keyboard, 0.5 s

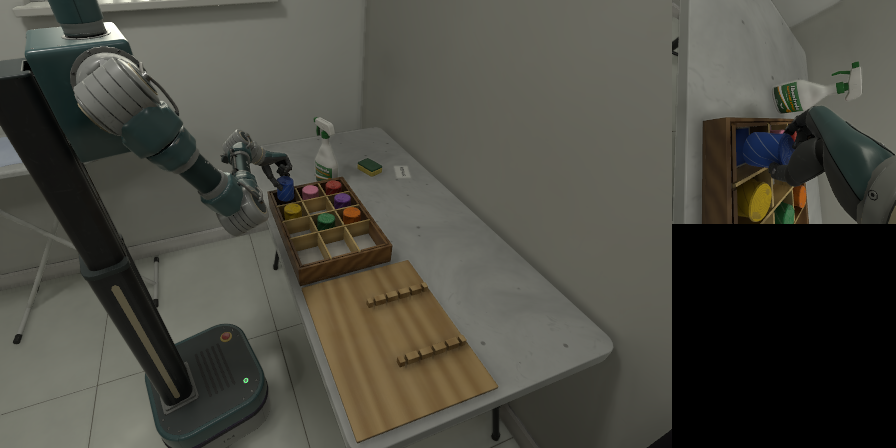R -183 683 1074, 45 88 -16, 37 -2 93, 26, tips 15 18 124, 15 73 125, 6 43 73, -10 41 65, -21 39 59. Base. Camera 815, 0 63 78, 100 0 0

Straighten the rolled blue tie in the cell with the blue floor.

> d1 f48 w1 x2
